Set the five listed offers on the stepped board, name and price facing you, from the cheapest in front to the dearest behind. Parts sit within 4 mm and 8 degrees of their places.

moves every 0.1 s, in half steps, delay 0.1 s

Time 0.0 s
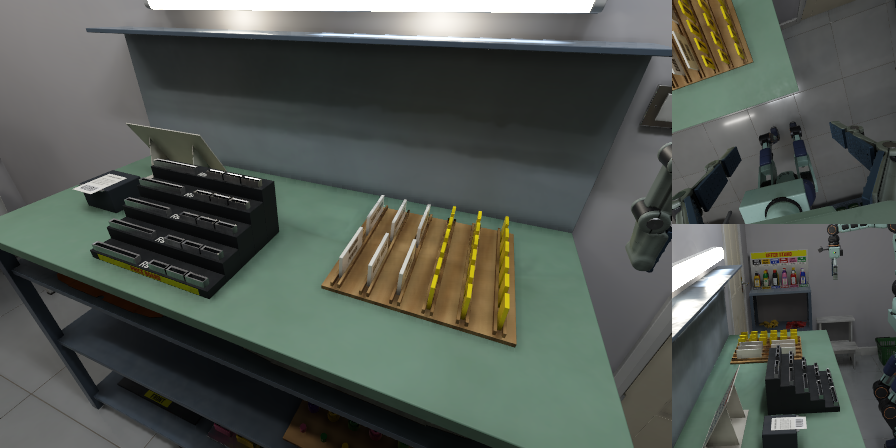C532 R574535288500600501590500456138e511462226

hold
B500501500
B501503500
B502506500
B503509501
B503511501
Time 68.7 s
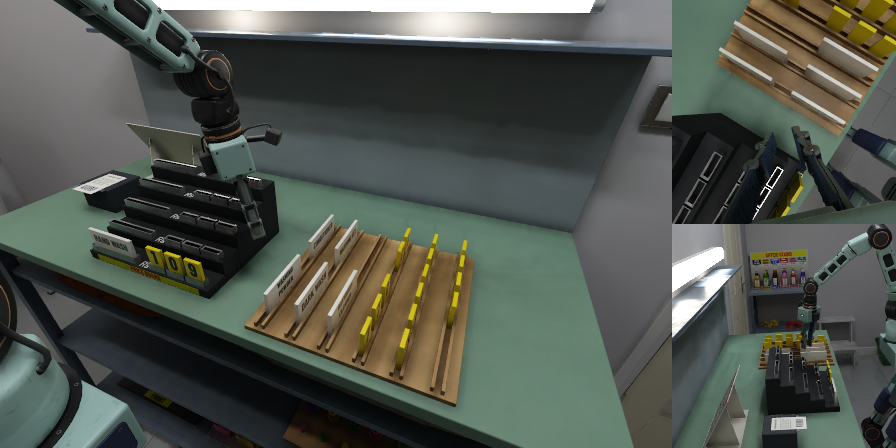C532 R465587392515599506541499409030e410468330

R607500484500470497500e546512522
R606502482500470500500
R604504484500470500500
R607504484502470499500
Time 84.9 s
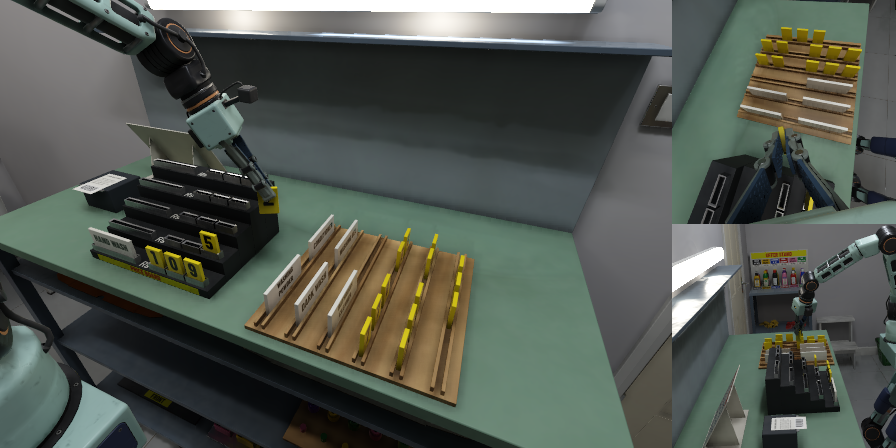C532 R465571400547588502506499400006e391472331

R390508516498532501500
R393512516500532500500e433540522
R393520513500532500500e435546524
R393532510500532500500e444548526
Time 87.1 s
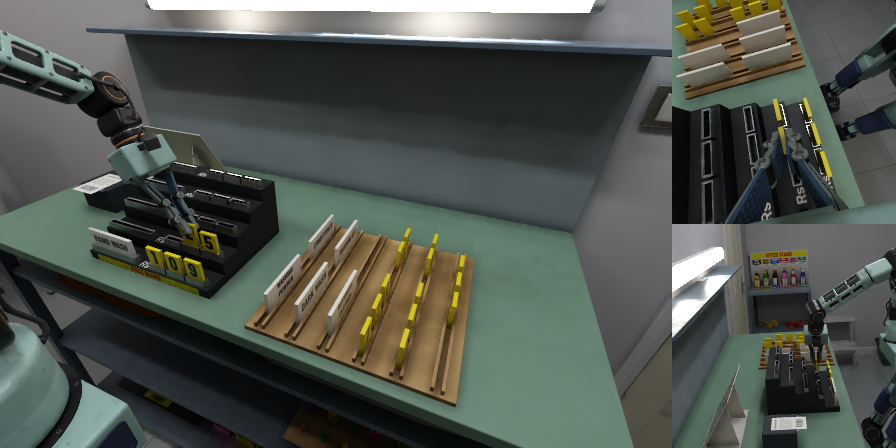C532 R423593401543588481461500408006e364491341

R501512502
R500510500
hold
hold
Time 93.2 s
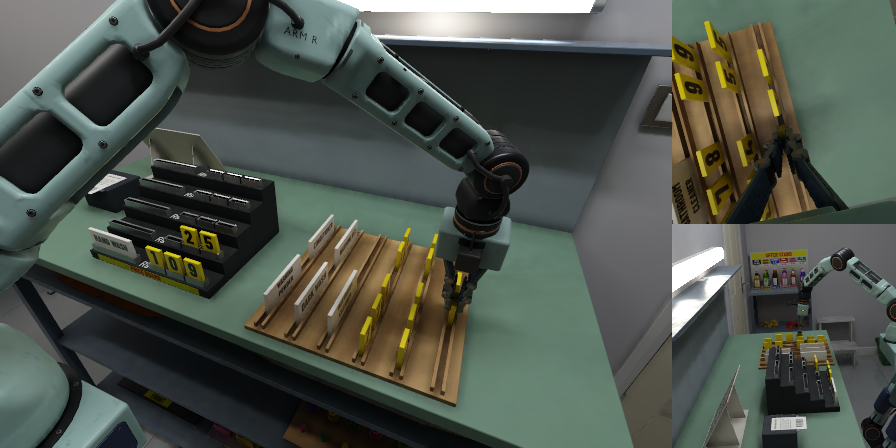C532 R556607357509599514592498461006e473496334

R497460500
R481440502
R461428508500502500500
R437426514500510500500
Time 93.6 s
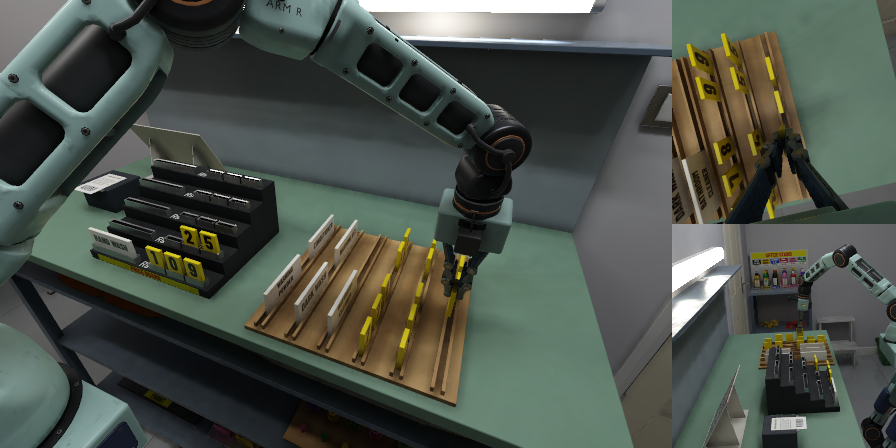C532 R553597358509599515592497461006e470492333

R422432518498520501500
R413442523498528501500
R407450525498530501500
R406456526500532503500
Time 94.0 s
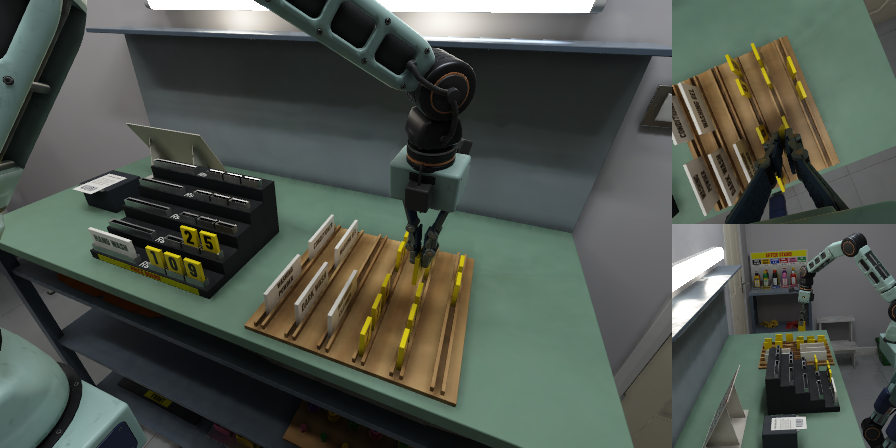C532 R536582362512598513584497446006e453479331

R407460528500532503500e419466491
R404464530497532502500
R402468531497532502500
R402472531498534501500
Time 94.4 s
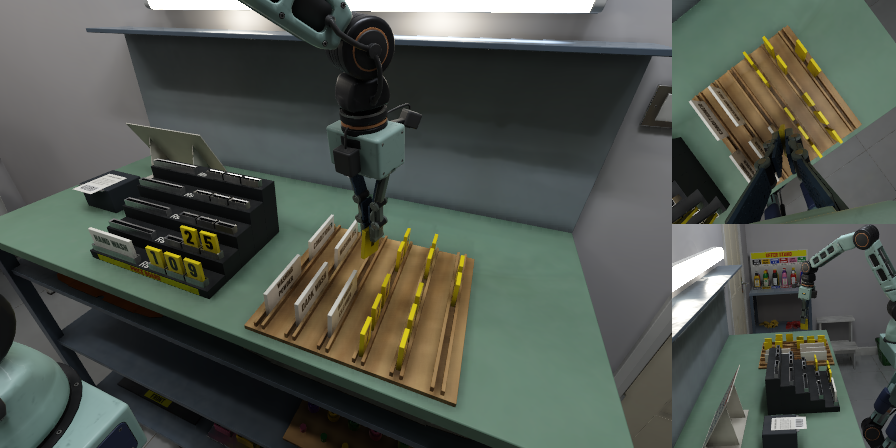C532 R515574369514598510569498427006e434470328

R404474533500534500500
R402476537501532502500
R402480537500532503500
R402484537498532501500
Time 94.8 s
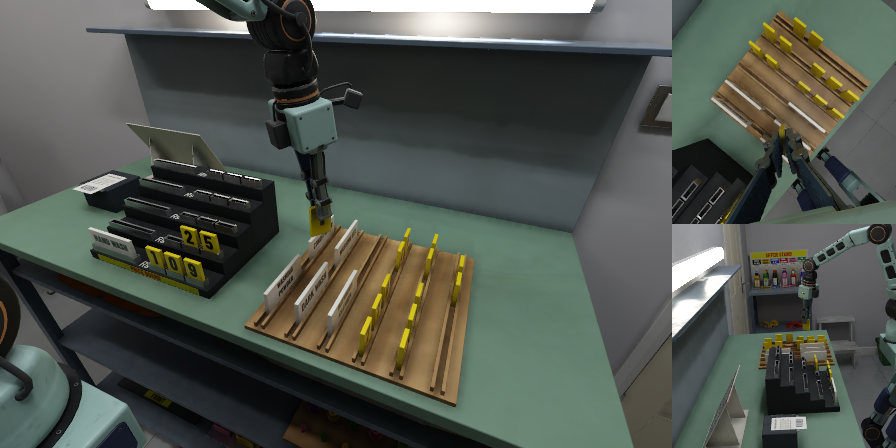C532 R493568377516598507549498413006e422465319

R403486539498534501500
R401488540501534502500
R403492541501532502500
R401496543501534502500
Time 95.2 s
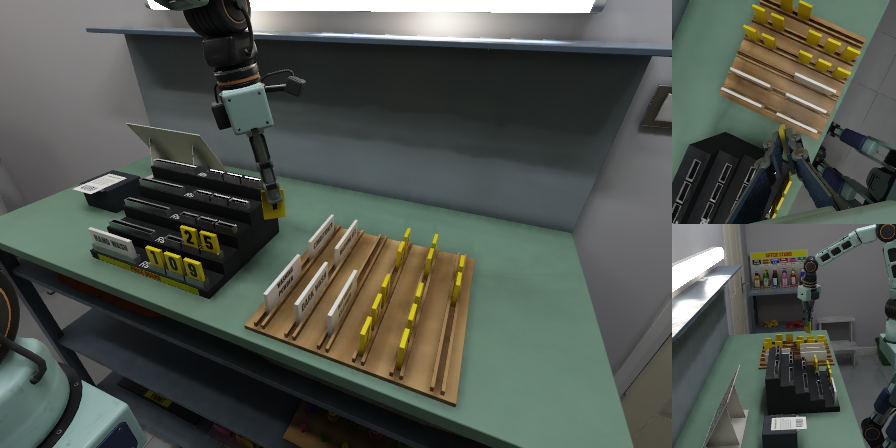C532 R471565386517598503526499403006e416463315

R402500544500534500500
R404504543500532500500
R402508544501532502500
R404512543501532502500e463512537
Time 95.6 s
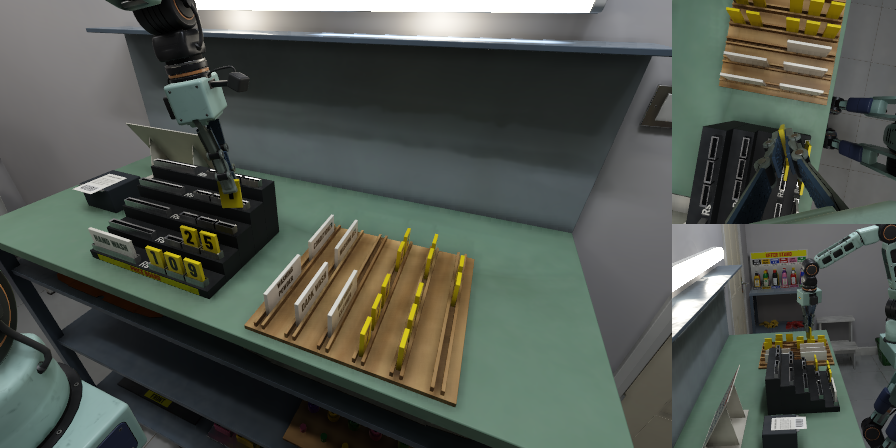C532 R449565395518598499501499400006e411464318

R402518544501534502500
R405524545500534500500
R408532542500532500500
R412544537501530502500
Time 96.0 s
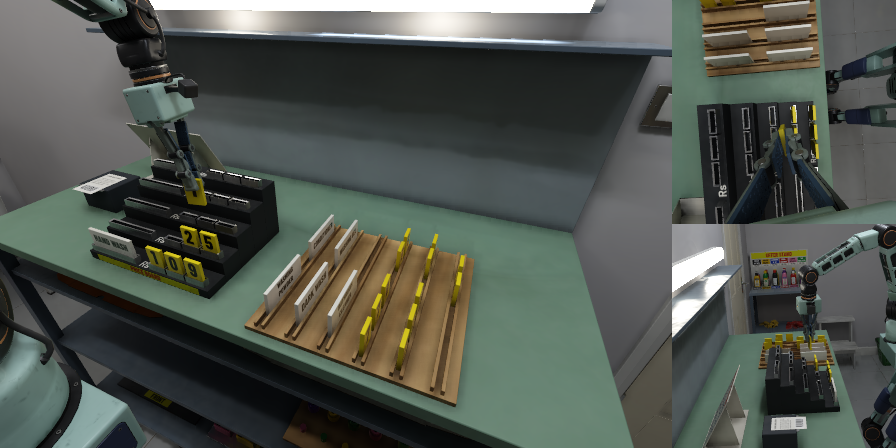C532 R428570405517598494475499403006e402468327

R420554528503526500500
R441562509503516500500
R464564490
R487552480
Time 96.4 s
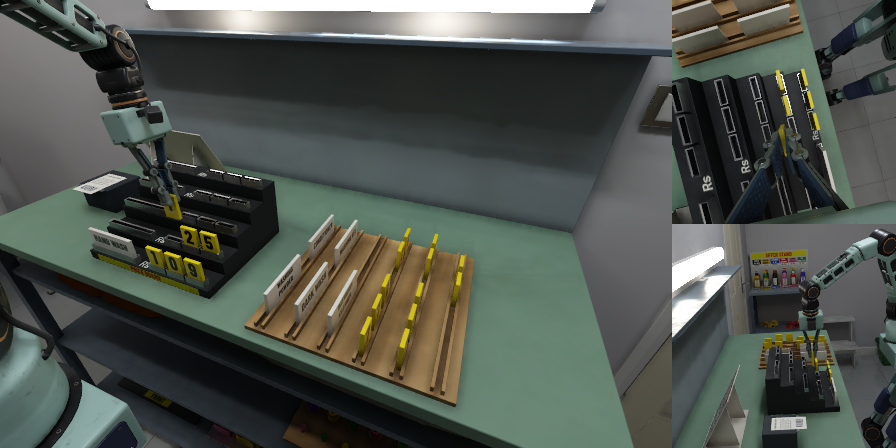C532 R412582409516598492460499408006e393474336

R501536476
R505518483
hold
hold
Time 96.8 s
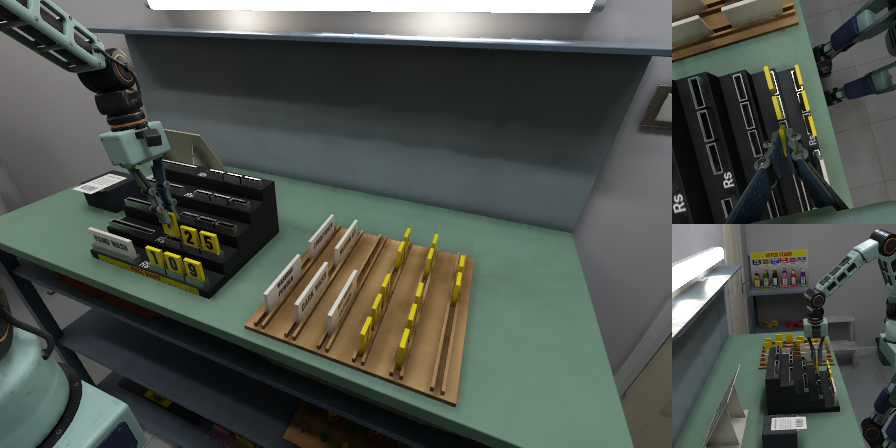C532 R412589406516599493461500408006e392474336

hold
R502504499
R502510499
R502512499
R500510500
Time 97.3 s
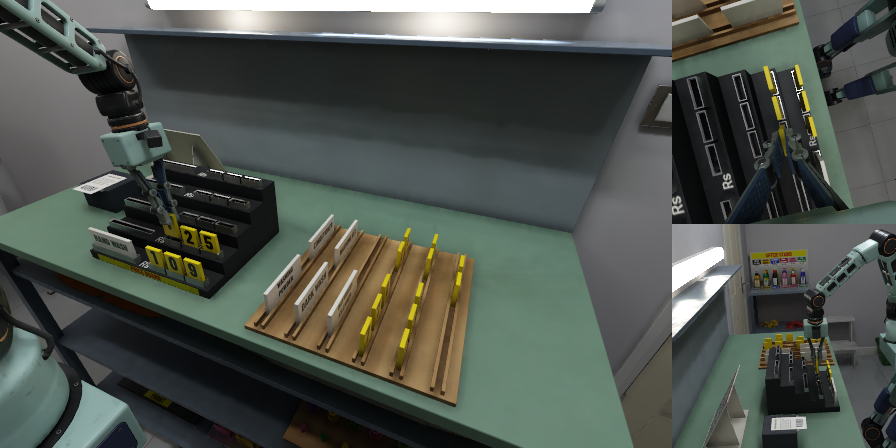C532 R412590406516599493461500408006e392474336

R500510500
R500512500
R500512500
R500512500
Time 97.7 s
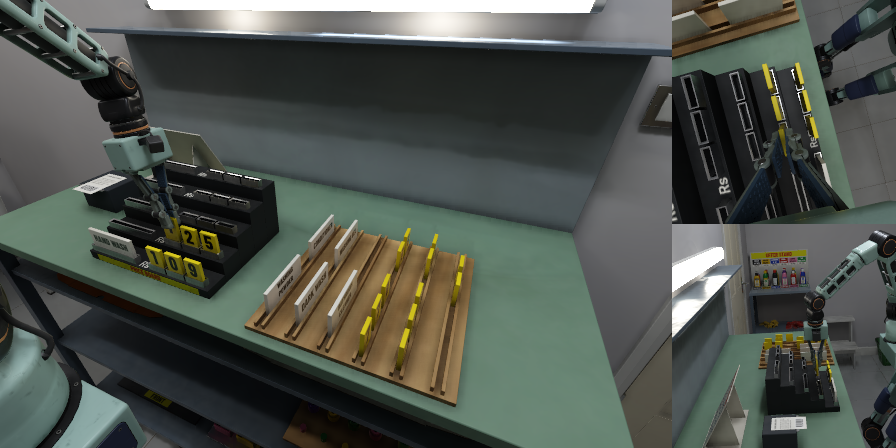C532 R412593406516599493461500408006e392475338

R500510500
R500510500
R500510500
R500506500
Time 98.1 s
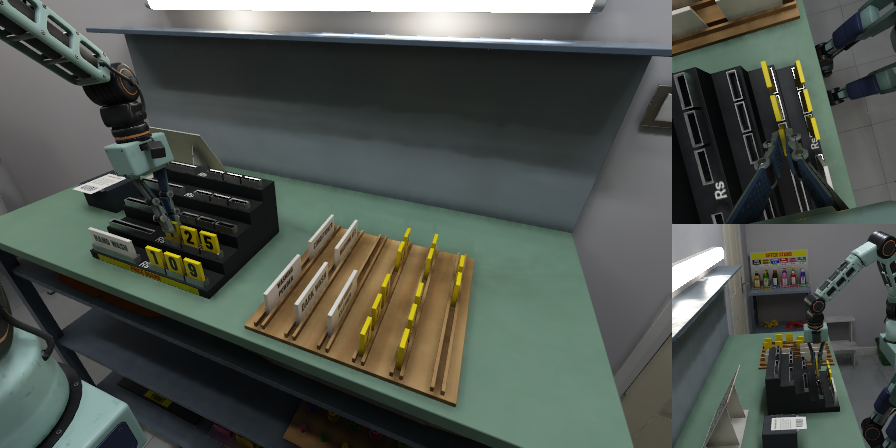C532 R412595406516599493461500408006e391476339

R500502500
hold
hold
R500502500500500500523
hold
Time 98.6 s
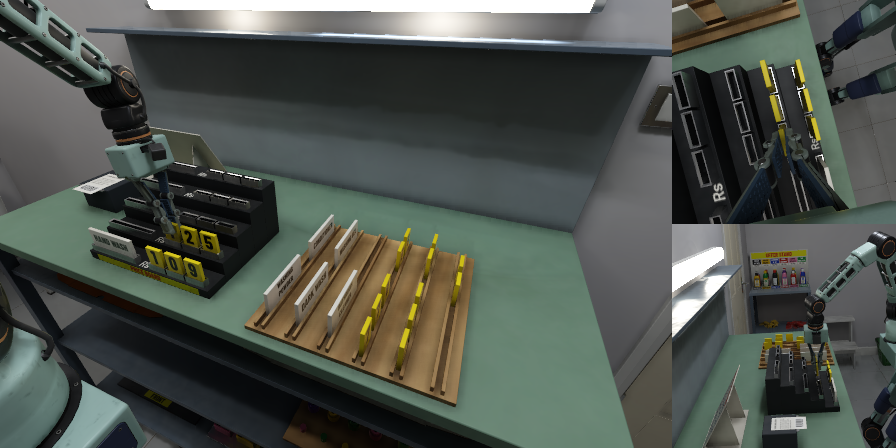C532 R413596406516599493461500408006e391476339

hold
hold
hold
hold
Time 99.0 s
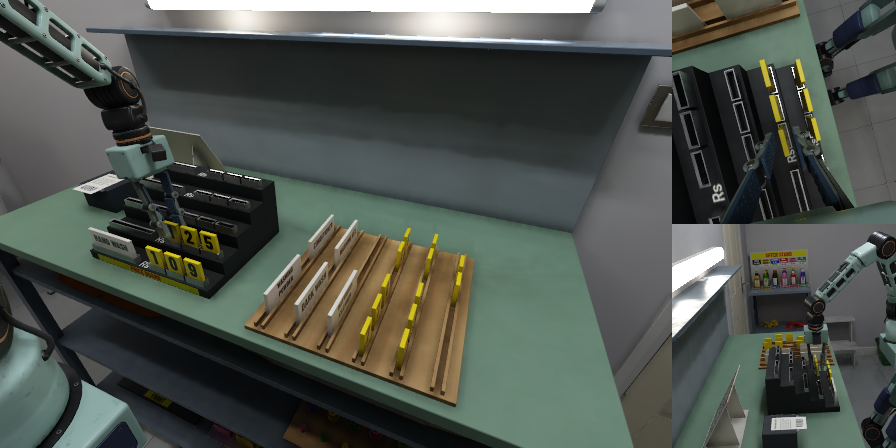C532 R413596405516599493461500408030e391476339

R500488500
R500468500
R506448498500494500500
R517436492498482501500
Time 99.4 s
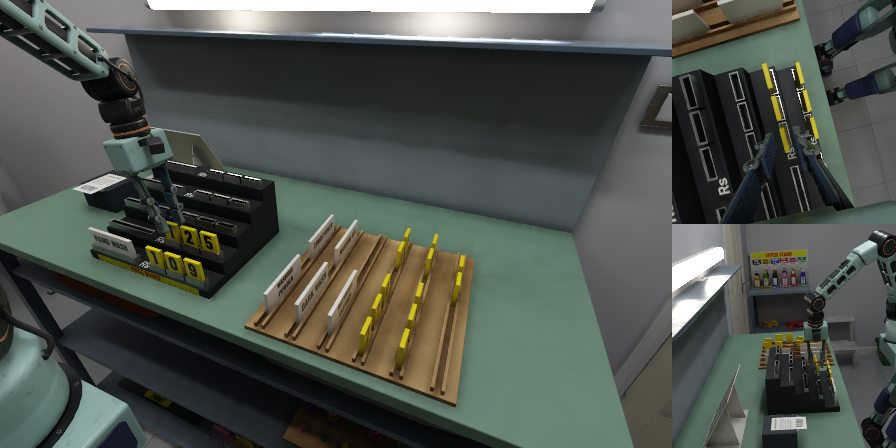C532 R413591405516599493461500408030e392475337

R530436486498472501500
R544448481499466498500
R551464477499464498500
R553474476500462500500
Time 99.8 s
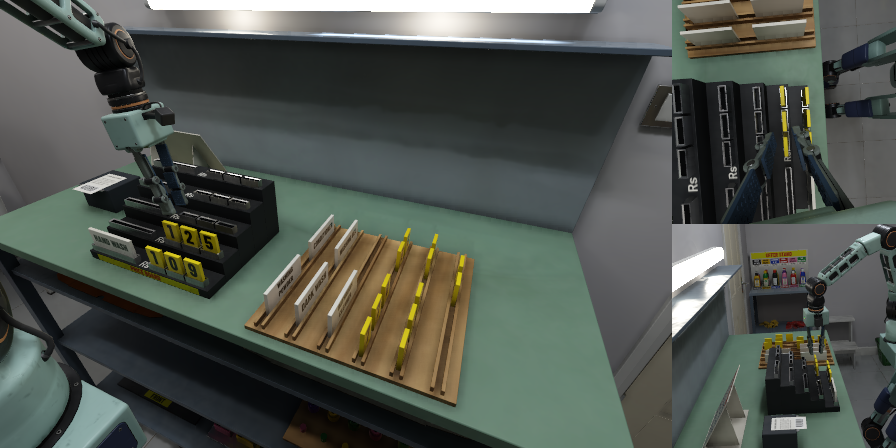C532 R420579402517599496482499402030e398469328

R557480475500462500500
R560486473499462498500
R560492473499462498500
R559496471497462500500
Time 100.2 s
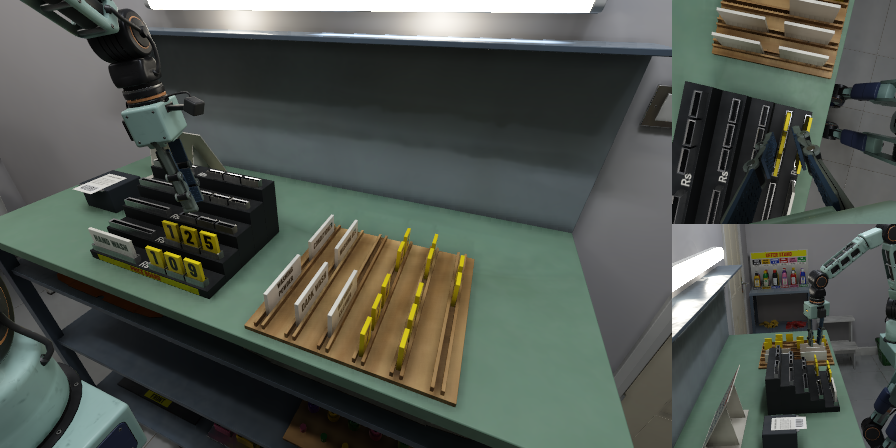C532 R433575396517599501512499401030e406465320

R560500473498462501500
R559504474500462500500
R560506473500460500500
R559506474499460498500
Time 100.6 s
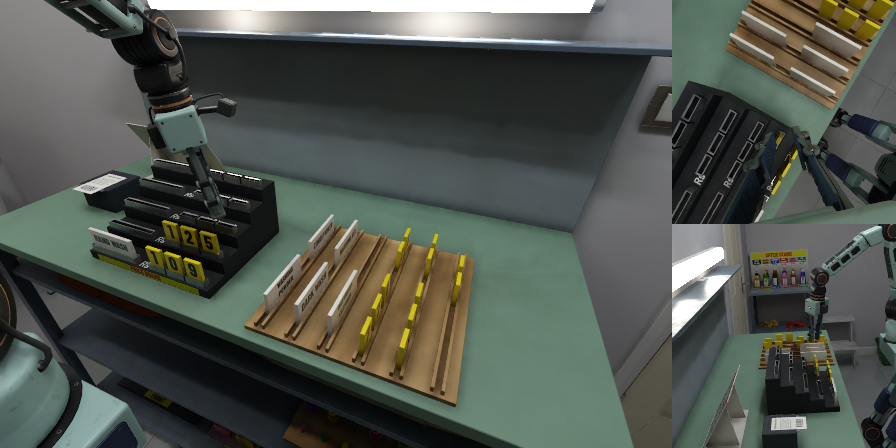C532 R446575390516599506540499408030e412463313

R559510474499462498500
R556514474500462500500
R557516472500462500500
R556520474500462500500
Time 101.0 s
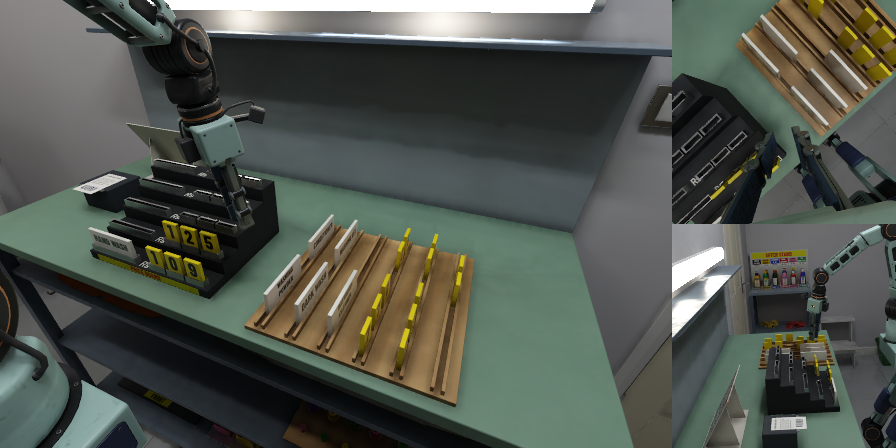C532 R459578384514599510565499424030e415462310

R554526475499462498500
R553530476499462498500
R547538478500462500500
R544550481502462499500
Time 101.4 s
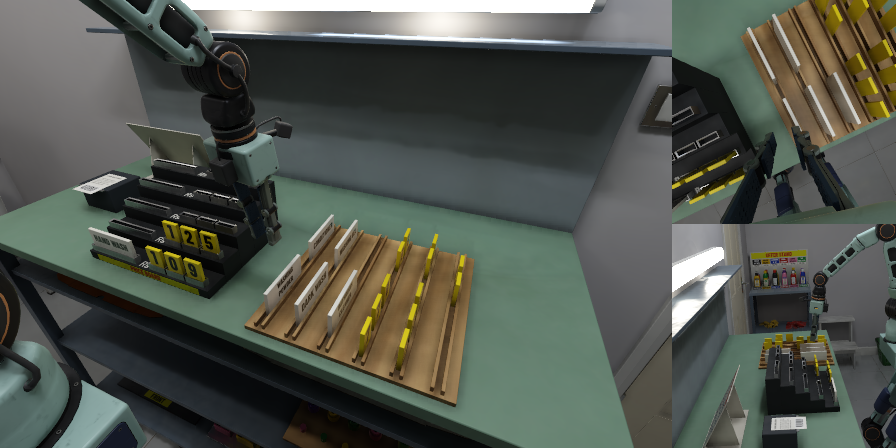C532 R471584378511599513584498446030e418463313

R532554485502472499500
R518548491500486500500
R508534497
hold
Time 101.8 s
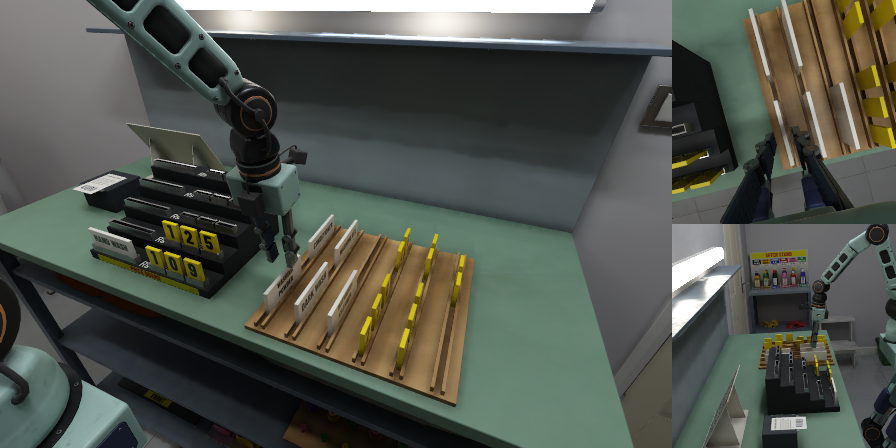C532 R477594375508599515592498461030e422465321

R500502500
hold
hold
R500514503
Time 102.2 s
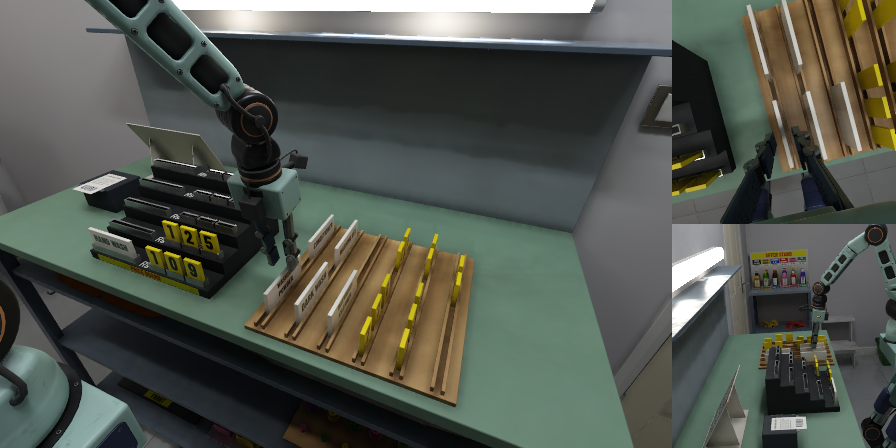C532 R477595375509599515592498461030e423466323

R498530504
R497542502
R498544501e510514533
R500534500e508512527
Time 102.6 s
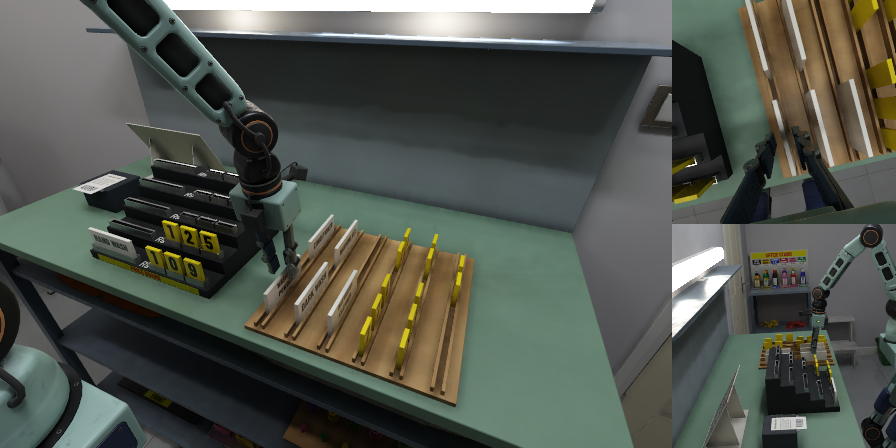C532 R477602376509599515592498461030e425468327

R498522501503500500500e507508515
Re504502505
R500502500500500500500
hold
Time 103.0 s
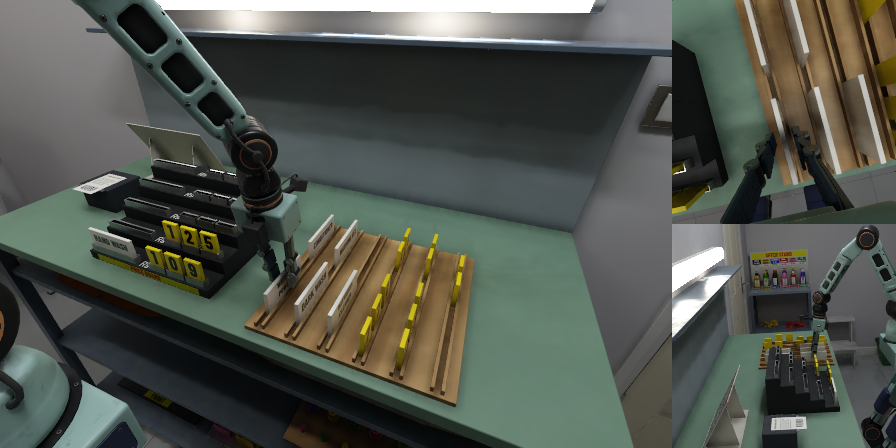C532 R477606376509598516592498460030e426470331

R500500500500500500470
hold
hold
hold
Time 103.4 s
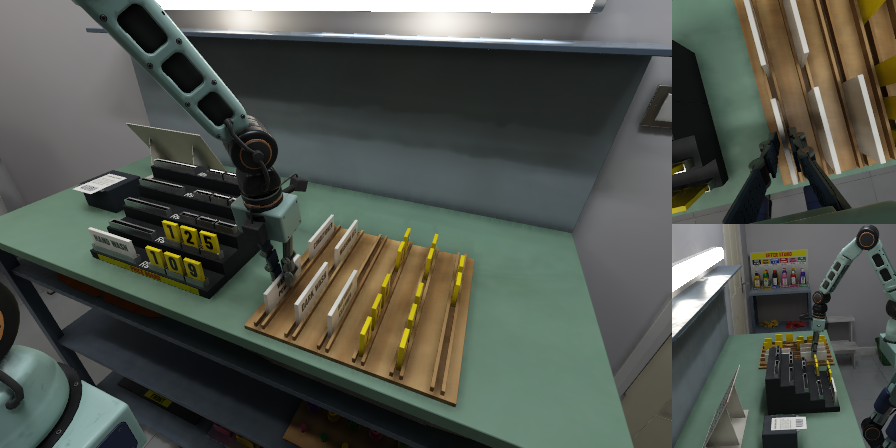C532 R477606376509598515592498460012e426470331

hold
hold
R500496500
R500482500
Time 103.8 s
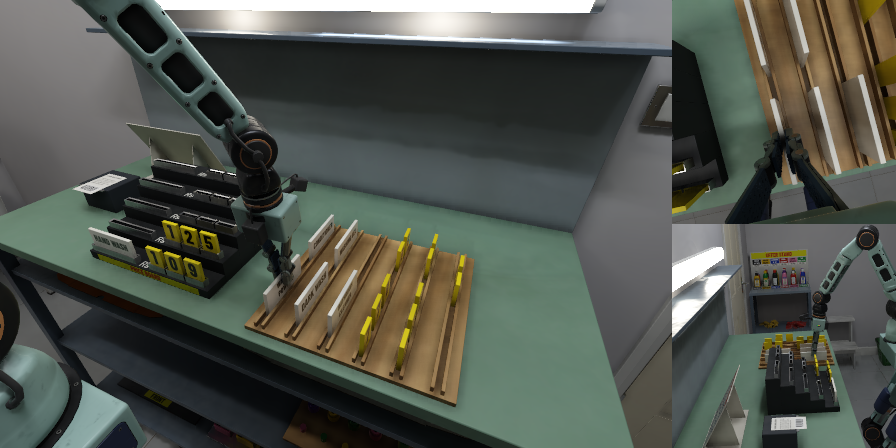C532 R477606376509598515592498460007e426470331

R500462500500502500500
R492438503500508500500
R483420508500516500500
R467418513497526500500
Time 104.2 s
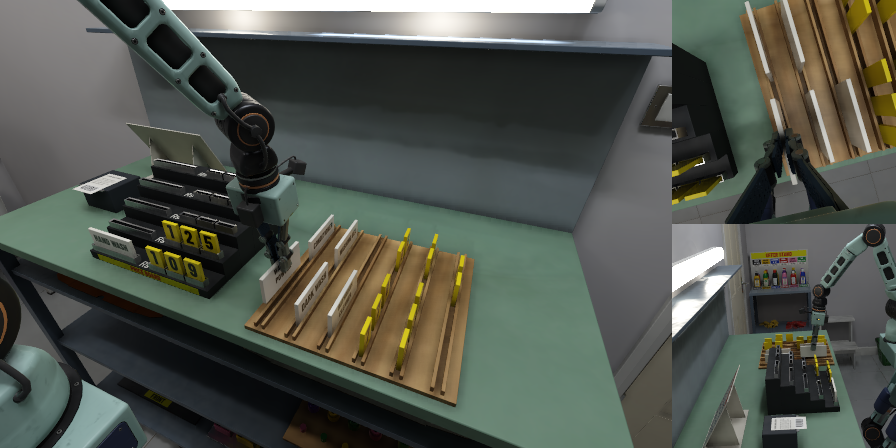C532 R476596377509598516590499457007e422467325

R452426520497534500500
R438436528499536498500
R431448532500536500500
R426456536501536502500
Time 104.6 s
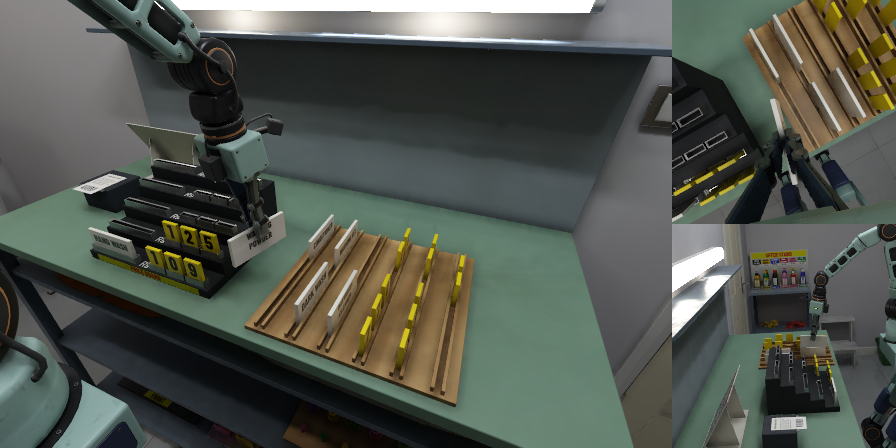C532 R464580382513598512577498436007e416463312

R422462536500538503500
R419468536500538500500
R416474536500536500500
R416478536501536502500
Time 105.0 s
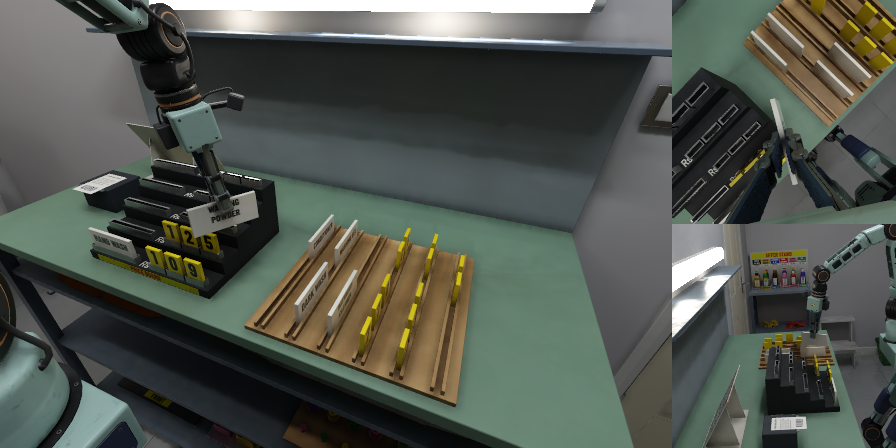C532 R446572390516598508556498417007e413462309

R417482537501536502500
R416484539501536502500
R414488540501538502500
R414492540501536502500
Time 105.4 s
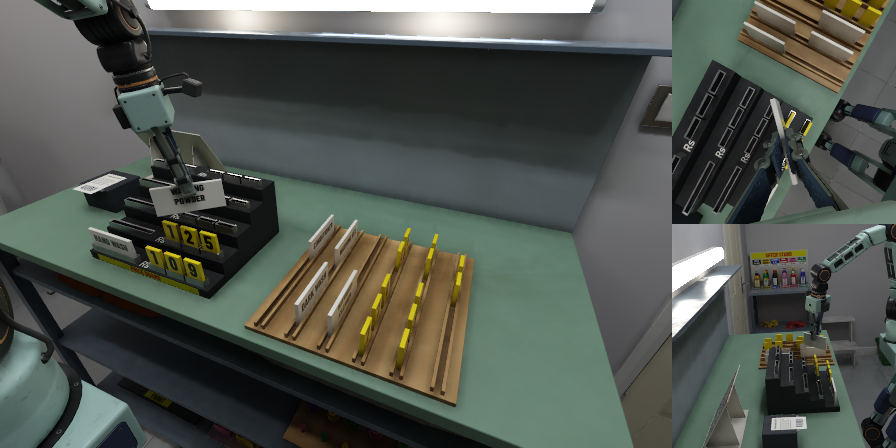C532 R428568398517598505531499405007e408463314

R413496538500536500500e452518543
R413502538500536500500e448522544
R414506540501536502500e451524544
R416512539501536502500
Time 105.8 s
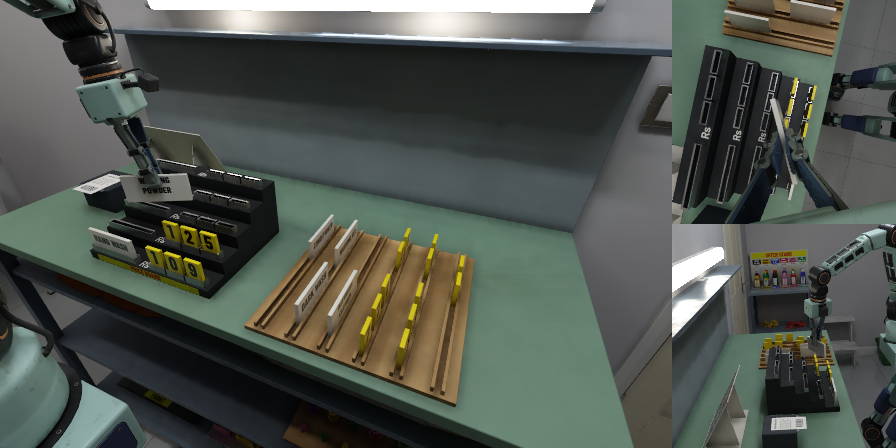C532 R408568407518598500504499400007e398467324

R417520537501536502500
R419530536501536502500
R425542534501536502500
R438556528502532499500
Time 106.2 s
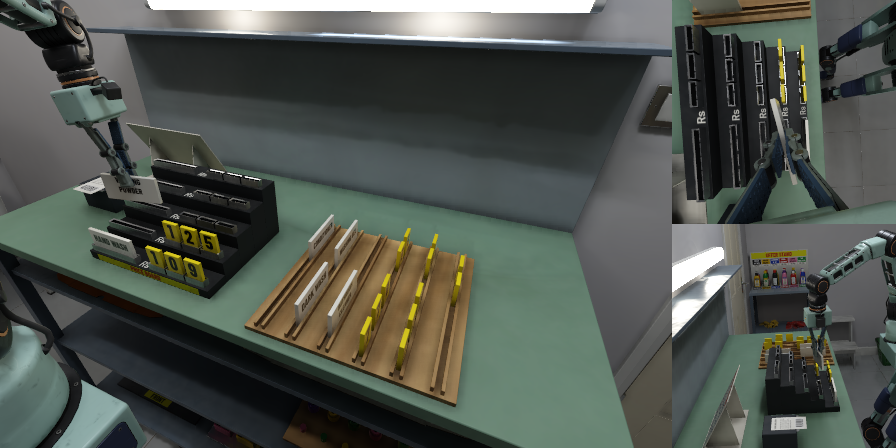C532 R390573415516599495476499403007e387475334

R455566520502526499500
R473562511501516502500
R490546503
R498522501
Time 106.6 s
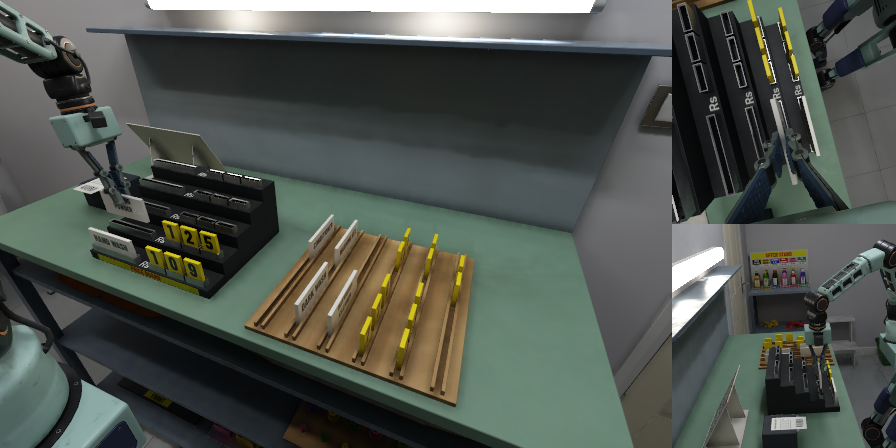C532 R382586419516598492461499408007e378483343

R500506500
hold
hold
hold
R502504499
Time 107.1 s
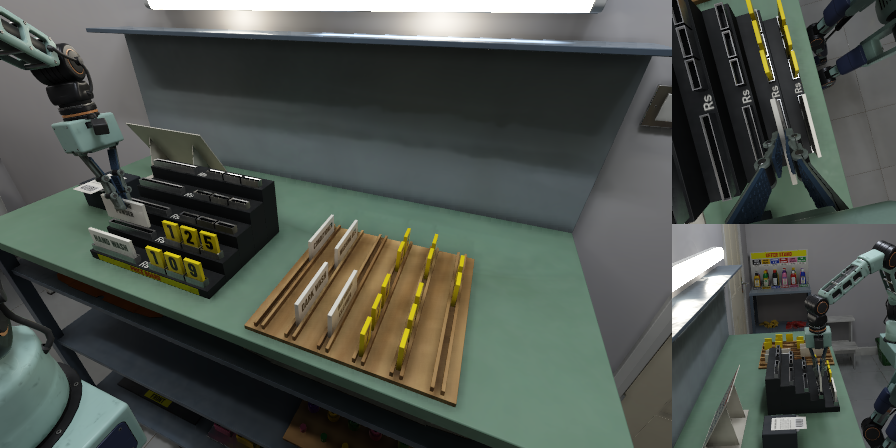C532 R381588419515599493461500408007e378484344

R502508499502500499500
R500512500
R500510500
R500512500
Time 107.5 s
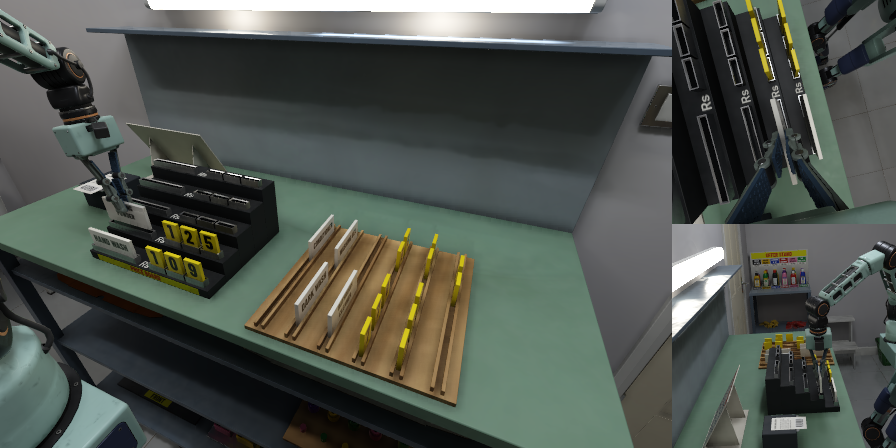C532 R382590419516598494461500408007e378484344

R500512500
R500510500
R500510500
R500510500
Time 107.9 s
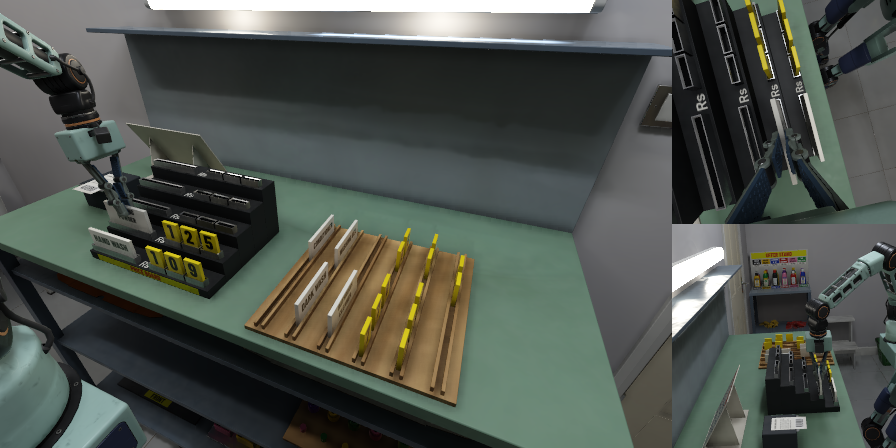C532 R382593419516598494461500408007e377485345

R500512500
R500512500
R500510500
hold
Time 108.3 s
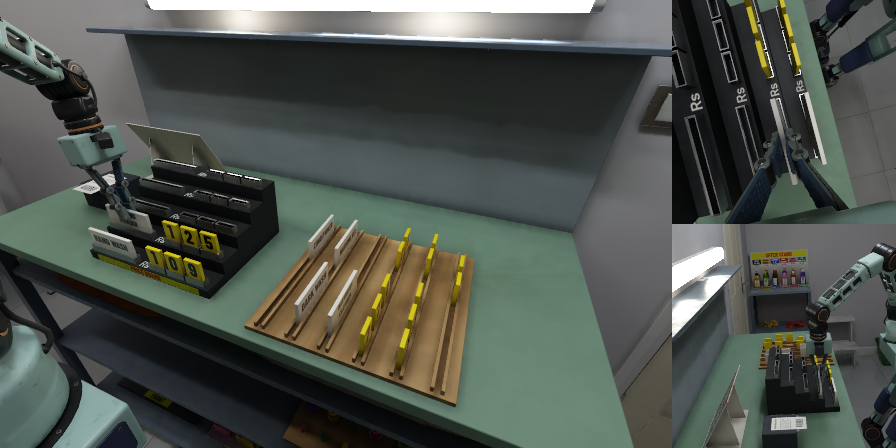C532 R382595419516598494461500408007e377486345

hold
R499502498500500500523
hold
R500500500
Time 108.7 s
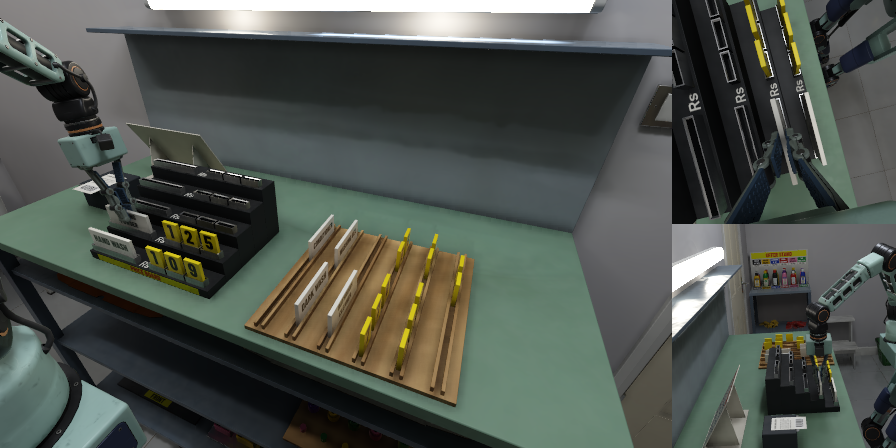C532 R382596419516599494461500408014e377486345

hold
hold
hold
R500496500
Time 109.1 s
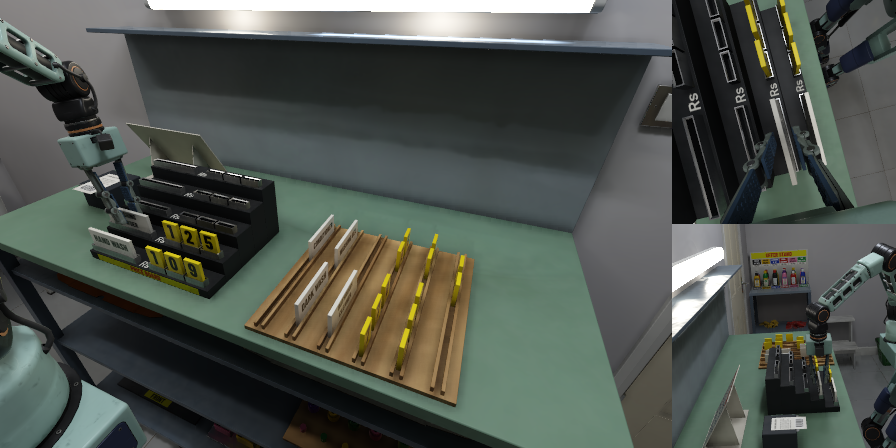C532 R382596419516599494461500408030e377486345

R500480500
R504464499
R522456493500496500500
R546456484500490500500
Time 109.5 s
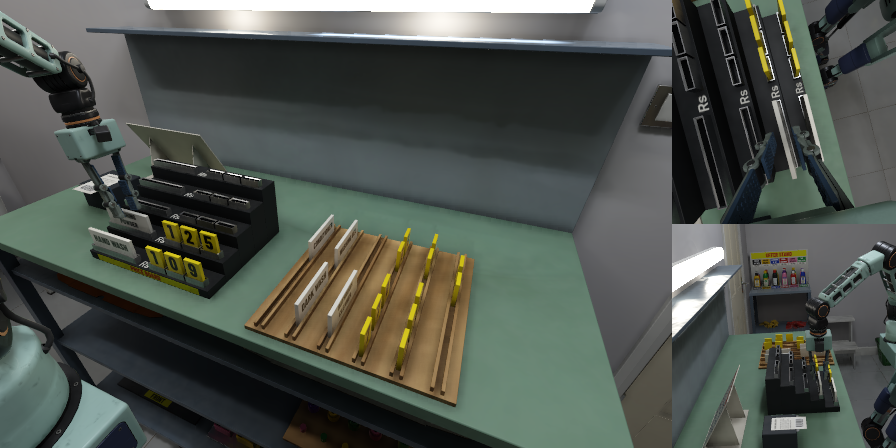C532 R383590419516599494461501408030e378485344

R574466474500482500500
R593476470500474500500
R603484469498470501500
R604490471498470501500
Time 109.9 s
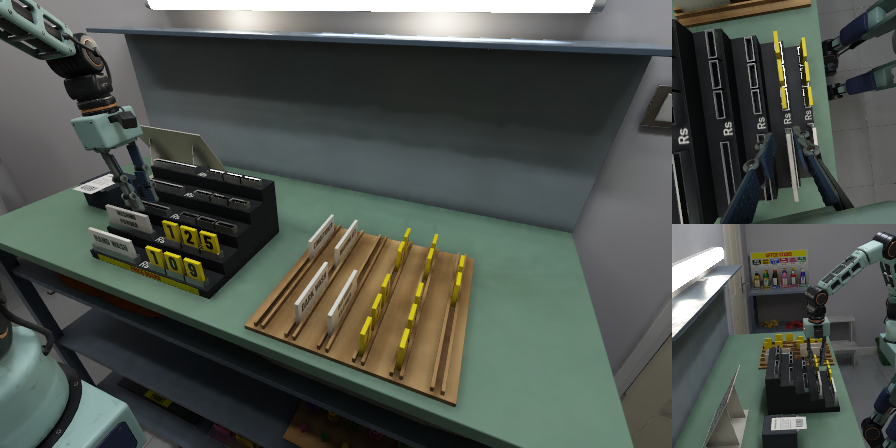C532 R400583413516599497476501403030e386476337

R606494472499472498500
R606496472499472498500
R604498474500470500500
R605500475500470500500
